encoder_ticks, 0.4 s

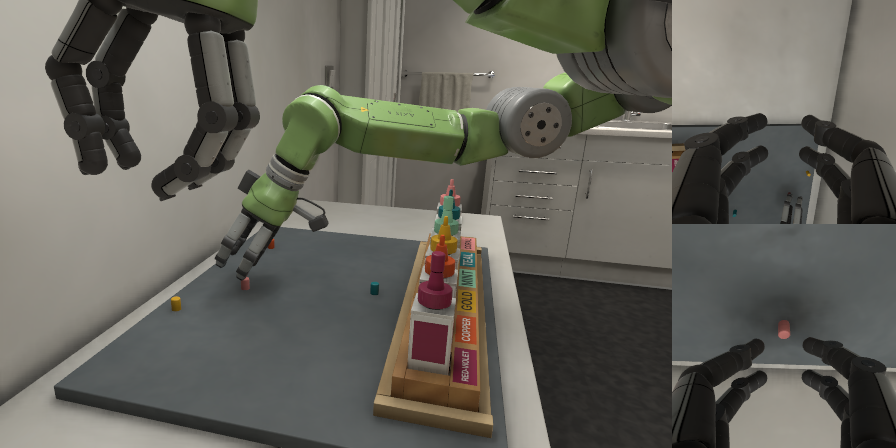R joints -20 29 26 42 150 81 82, 721 7 68, 49 6 -87, -11 99 0, 37, tips 18 -26 147, 18 26 147, -18 26 146, -18 -26 147. L joints 20 18 78 31 122 146 -75, 596 384 297, 23 8 -97, 97 4 24, 33, tips 18 24 147, 18 -24 147, -18 -24 146, -18 24 147. Torso joints 753. Base. Camera 403 652 355, 23 -92 -31, -97 -25 2
1819,2382,2345,2521,3753,2966,2982,37,18,-26,147,18,26,147,-18,26,146,-18,-26,147,2275,2249,2931,2402,3431,3710,1189,33,18,24,147,18,-24,147,-18,-24,146,-18,24,147,753,0,0,2048

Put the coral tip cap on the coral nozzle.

1818,2404,2309,2499,3767,2922,3004,15,18,-14,147,18,13,147,-18,14,146,-18,-14,147,2275,2249,2930,2402,3431,3710,1189,33,18,24,147,18,-25,147,-18,-24,146,-18,24,147,753,0,0,2048
